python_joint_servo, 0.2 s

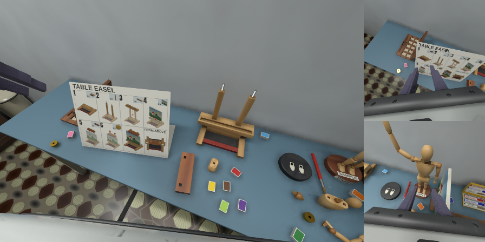R joints 84 122 -99 102 107 -36 -24, 344 -652 215, 67 -7 -74, -11 -99 -1, 50. L joints 23 65 20 119 73 -114 36, 420 451 362, 48 0 -88, 26 -96 14, 40. Torso joints 383. Base. Camera 145 7 606, 63 6 -78, 9 -100 0
right.servo_j([1.467, 2.122, -1.723, 1.773, 1.874, -0.623, -0.416])
right.gripper.move(0.050)
left.servo_j([0.403, 1.132, 0.357, 2.069, 1.278, -1.982, 0.635])
left.gripper.move(0.040)
torso.move(0.383)
base.move(0.000, 0.000, 0.000)

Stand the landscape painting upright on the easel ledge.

right.servo_j([1.407, 1.980, -1.580, 1.546, 1.888, -0.862, -0.387])
